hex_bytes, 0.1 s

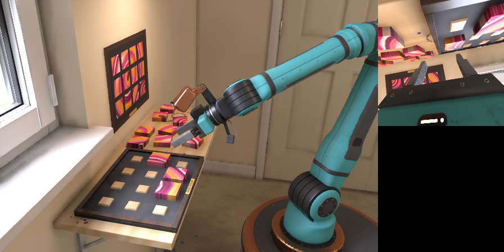R -30 455 898, -80 59 11, -14 0 -99, 72. Camera 1372, 0 42 91, 100 0 0

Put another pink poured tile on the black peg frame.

7F87268177E57FB7EE58B
